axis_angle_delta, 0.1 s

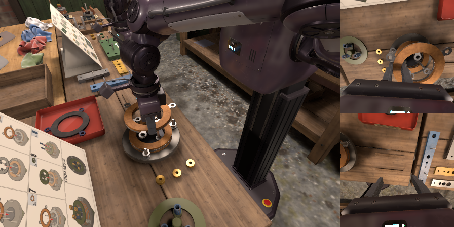R 409 -307 172, 0 1 -100, 18 -98 -1, 80. L 463 40 142, 0 0 -100, -20 -98 0, 22. Base. Camera 574 424 537, -30 -68 -66, -90 44 -5

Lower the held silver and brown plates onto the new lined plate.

right position: 0.0 0.0 0.0
left position: 0.0 -0.1 -0.1; rotation: -0.99 0.17 0.00 0.7; gripper: 0.0
